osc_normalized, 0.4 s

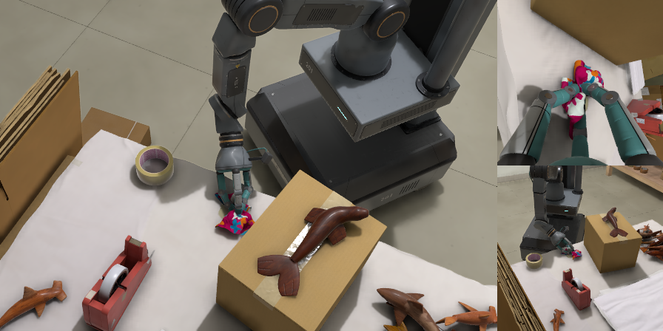R 530 211 417, 26 80 -54, 91 -1 42, 1, tips 0 -9 148, 8 4 149, -7 4 149. Camera 906 801 1708, -30 -45 -84, -89 46 7

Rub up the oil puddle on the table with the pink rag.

[0.116, -0.077, -0.003, 0.000, 0.000, 0.000, 0.33, 0.000, 0.000, 0.000, 0.000, 0.000, 0.000, 0.000, 0.000, 0.000]
